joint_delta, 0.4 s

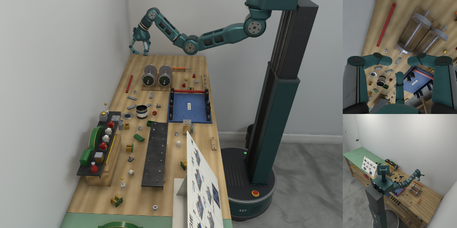R joints 13 60 72 9 -92 170, 669 -116 215, 0 0 -100, -100 -2 0, 38, tips 0 -28 136, 23 14 136, -23 13 136. Torso joints 665. Base. Camera 434 1378 854, 3 -81 -58, -100 -5 1

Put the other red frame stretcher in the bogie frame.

R500502499500499500499t500500500i500500500m500500500 T456 B500500500
